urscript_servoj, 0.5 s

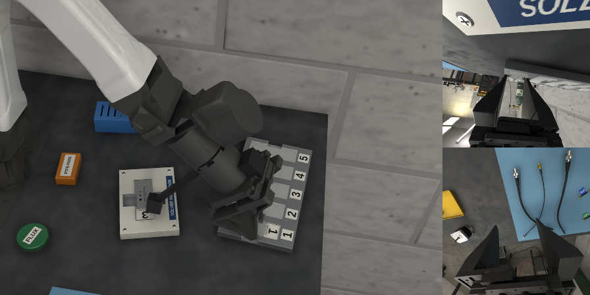R joints 1 29 70 85 90 1, 398 -295 116, -7 -1 -100, 0 100 -1, 75. L joints 5 5 135 -5 89 -1, 447 267 18, 71 -7 -70, 10 100 0, 34. Camera 443 -246 711, -7 69 -73, 99 15 5
servoj([0.0158, 0.5083, 1.2204, 1.4855, 1.5771, 0.0179]) # right
rq_move(0) # right
servoj([0.0822, 0.0787, 2.3596, -0.0913, 1.5611, -0.0095]) # left
rq_move(139) # left

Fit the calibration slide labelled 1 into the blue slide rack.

servoj([0.0822, 0.0832, 2.3615, -0.1070, 1.5609, -0.0094]) # left
